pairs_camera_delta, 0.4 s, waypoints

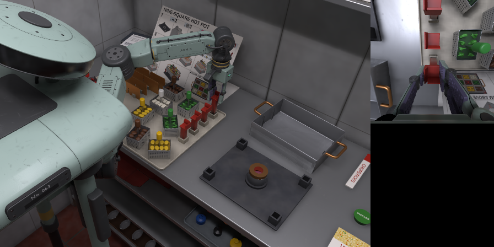R 119 -101 1392, -4 74 67, -77 -44 45, 29. Base. Camera 945, 4 -75 -66

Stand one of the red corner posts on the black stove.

position x=+56 y=+20 z=-74 rotation rx=-0.3 ry=-0.2 rz=+0.3 grip=-8 | base forward=+0 left=+0 turn_left=+0.0
